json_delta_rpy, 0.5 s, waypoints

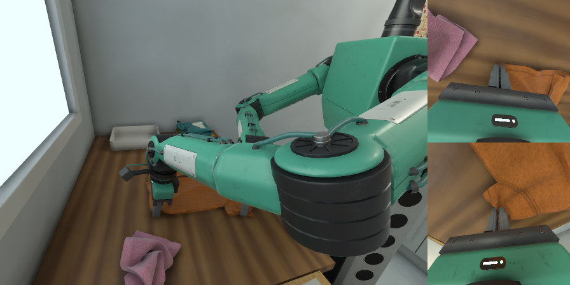R 406 213 795, 0 -1 -100, -3 -100 1, 5. L 658 276 795, 17 1 -99, 47 -88 7, 3. Base. Camera 463 706 1227, 10 -91 -41, -99 -14 8

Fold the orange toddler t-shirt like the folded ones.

{"right": {"position": {"x": -9.6, "y": 8.2, "z": 1.9}, "rotation": {"roll": 3.0, "pitch": 0.3, "yaw": 1.5}, "grip": 0.06}, "left": {"position": {"x": -5.3, "y": 9.6, "z": 1.0}, "rotation": {"roll": 0.2, "pitch": 0.2, "yaw": 0.0}, "grip": 0.00}, "base": {"forward": 0.0, "left": -0.1, "turn_left": 0.0}}
